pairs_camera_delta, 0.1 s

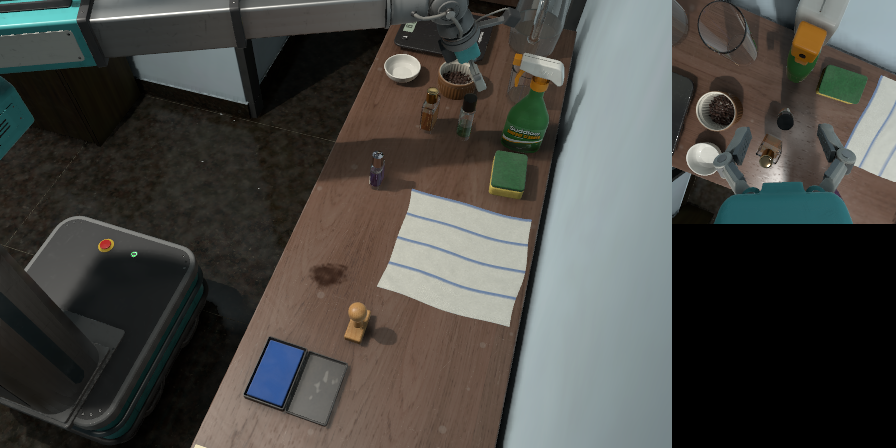R 273 -289 1141, 46 47 75, 10 81 -57, 70. Camera 953, -3 -57 -82

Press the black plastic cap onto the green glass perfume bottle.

done
